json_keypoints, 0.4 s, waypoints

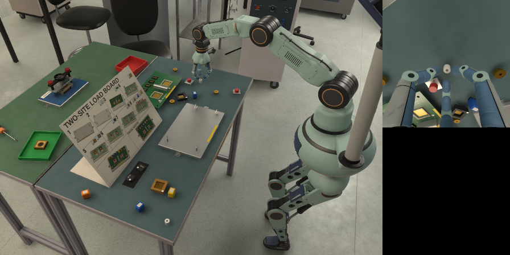R 581 -304 43, 0 0 -100, -41 91 0, 27, tips 0 -22 147, 19 10 147, -18 11 147. Base. Camera 338 1099 987, 15 -71 -68, -98 -21 1
{"arm": {"points": [580.9, -303.9, 163.0, 590.6, -325.5, 43.1, 571.4, -282.5, 43.0], "thumb": [0.0, -21.6, 146.6], "index": [19.0, 10.4, 146.5], "middle": [-18.4, 11.1, 146.7]}, "base": [0.0, 0.0, 0.000]}

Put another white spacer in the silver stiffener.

{"arm": {"points": [580.5, -302.3, 138.4, 588.3, -319.5, 18.4, 573.1, -285.4, 18.4], "thumb": [0.0, -16.6, 146.6], "index": [15.0, 8.4, 146.5], "middle": [-14.4, 8.1, 146.7]}}
